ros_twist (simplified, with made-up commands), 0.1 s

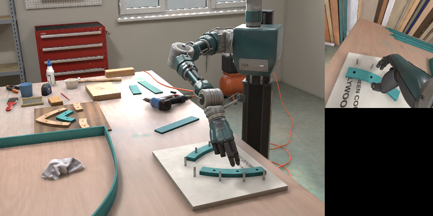R 706 101 81, -5 29 -96, 92 39 6, 50, tips 15 14 125, 23 79 126, 6 80 125, -10 40 66, -21 39 60. Base. Camera 1893 429 684, -85 -42 -32, -43 90 -4

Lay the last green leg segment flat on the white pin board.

twist: {linear: {x: 0.000, y: 0.000, z: -0.090}, angular: {x: 0.00, y: 0.00, z: 0.00}}
gripper: {position: 0.048}
thumb: {thumb_x: 0.000, thumb_y: 0.000, thumb_z: 0.000}
index: {index_x: 0.000, index_y: 0.000, index_z: 0.000}
middle: {middle_x: 0.000, middle_y: 0.000, middle_z: 0.000}
ring: {ring_x: 0.000, ring_y: 0.000, ring_z: 0.000}
little: {little_x: 0.000, little_y: 0.000, little_z: 0.000}
cmd_vel: {linear: {x: 0.000, y: 0.000}, angular: {z: 0.00}}
